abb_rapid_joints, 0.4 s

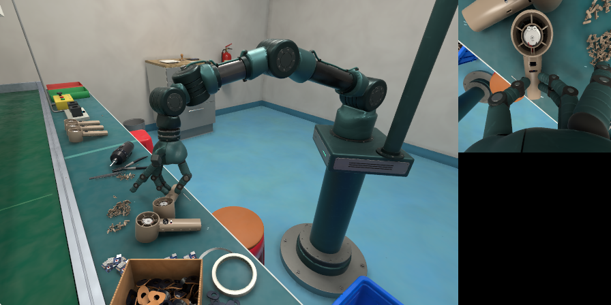R joints -31 67 45 -20 62 47, 668 473 43, 0 19 -98, 100 4 1, 13, tips 0 -18 144, 35 98 133, 12 13 145, -12 14 145, -35 98 133. Camera 438 993 446, 11 -88 -46, -99 -13 1
MoveAbsJ [-31.3,66.8,44.7,-19.6,61.6,46.6], vmax, fine, tool0;
g_MoveTo 12.8;
Set_thumb [0.0,-17.5,144.1];
Set_index [34.5,97.8,133.3];
Set_middle [11.5,13.4,145.4];
Set_ring [-11.5,13.5,145.3];
Set_little [-34.5,97.8,133.3];

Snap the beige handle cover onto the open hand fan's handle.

MoveAbsJ [-31.6,68.5,44.4,-19.5,60.9,46.5], vmax, fine, tool0;
g_MoveTo 0.0;
Set_thumb [0.0,-13.7,143.1];
Set_index [34.5,95.1,134.7];
Set_middle [11.5,11.2,145.6];
Set_ring [-11.5,11.4,145.6];
Set_little [-34.5,95.1,134.7];
